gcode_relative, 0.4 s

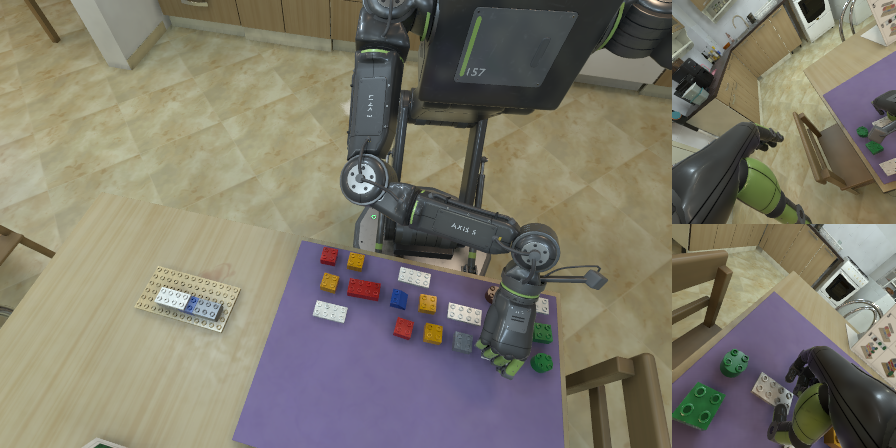R 539 39 25, 2 -1 -100, 99 -13 2, 18, tips 17 24 106, 17 70 108, 6 43 74, -10 40 66, -21 39 59. L 446 286 304, 0 -1 -100, -100 0 0, 96, tips 15 12 123, 21 -106 124, 4 -106 125, -13 -107 122, -28 -104 102. Base. Camera 746 -232 738, -53 -7 -85, -11 99 -1

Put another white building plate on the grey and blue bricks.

T1 G91 G1 X0.2 Y0.5 Z-1.2
